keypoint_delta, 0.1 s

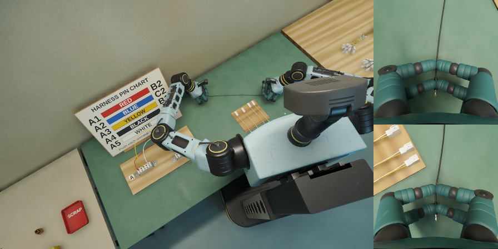R 291 1045 596, -53 85 -2, -4 0 100, 0, tips 19 -6 109, 19 7 109, -19 7 109, -19 -7 108. L -17 1045 610, 53 85 7, 13 0 -99, 0, tips 19 7 108, 19 -7 109, -19 -7 108, -19 7 108. Base. Camera 1056, -11 92 39, 99 12 0

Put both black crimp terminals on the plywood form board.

R502486498502501490499501490t500502499i500498498m500498499r500502498 L504486503497501476504501476t500499500i500502499m500502499r500499499 B500500500
